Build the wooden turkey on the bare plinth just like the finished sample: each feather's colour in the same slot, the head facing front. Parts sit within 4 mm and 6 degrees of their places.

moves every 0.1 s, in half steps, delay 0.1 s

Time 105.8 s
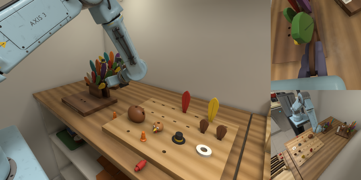C522 R468564428435550557567502574006e466472364

hold
hold
R497500501500500500510
hold
hold
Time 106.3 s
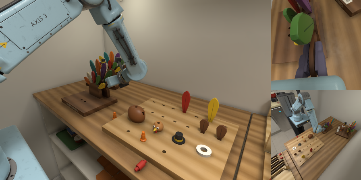C522 R468564428434550556566502575015e466473364

hold
R506498497
R516492493
R530480480
R545466461
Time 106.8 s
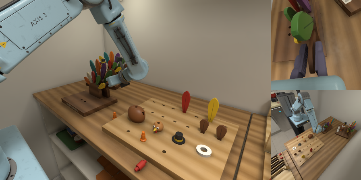C522 R470563427434550556566502575016e466472364

R561458450498502496500
R572460447493500492500
R580468449487500486503
R591478453480500479503
R596488460477500475500
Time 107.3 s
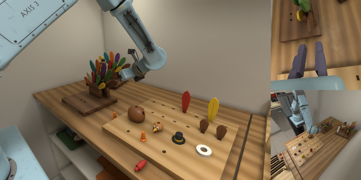C522 R489553414439559553567502575019e470467354

R600494465478500474500
R602496466478500474500
R599498467478500474500
R600502470478500474500
R605502470476500473500
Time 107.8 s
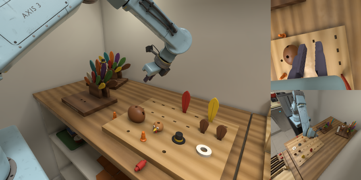C522 R517551404456582538567501575019e473469353

R603502469478500474500
R603504469478500474500
R599508471478500474500
R598510473479500476500
R579516478485500482500
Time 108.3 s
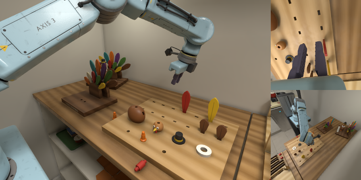C522 R545552395478596518566501575019e481480355

R549524487493500489500
R523522497
R509516500
R503508499
R500504500
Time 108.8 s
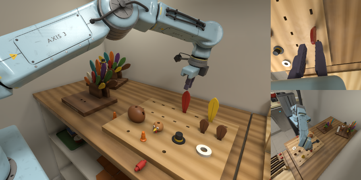C522 R555557393484598513566501575019e488491355

hold
hold
hold
R500514500
R500530500
R498548499
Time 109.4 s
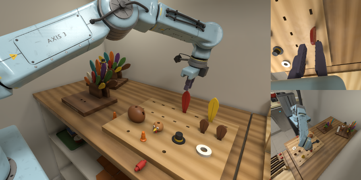C522 R554558393485598513567500575019e488491356

R498556496
R498552496
R496544495
R498528496
R498514499
